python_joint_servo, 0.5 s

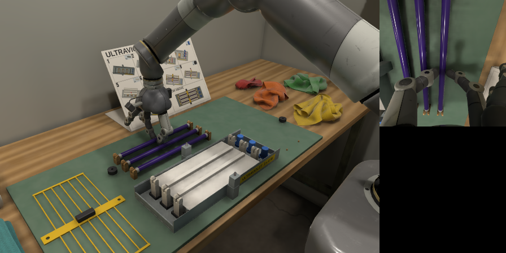R joints 2 55 -1 72 -16 63 -17, 731 -32 44, -2 0 -100, 100 -6 -2, 16, tips 0 -21 175, 30 125 156, 0 18 178, -30 125 157. Torso joints 800. Base. Camera 82 494 565, 60 -63 -50, -72 -69 1
arm.servo_j([0.037, 0.955, -0.019, 1.262, -0.278, 1.104, -0.304])
arm.gripper.move(0.016)
arm.move_thumb(0.000, -0.021, 0.175)
arm.move_index(0.030, 0.125, 0.156)
arm.move_middle(0.000, 0.018, 0.178)
arm.move_ring(-0.030, 0.125, 0.157)
torso.move(0.800)
base.move(0.000, 0.000, 0.000)

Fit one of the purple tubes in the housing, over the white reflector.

arm.gripper.move(0.000)
arm.move_thumb(0.000, -0.014, 0.173)
arm.move_index(0.030, 0.121, 0.161)
arm.move_middle(0.000, 0.006, 0.174)
arm.move_ring(-0.030, 0.119, 0.162)
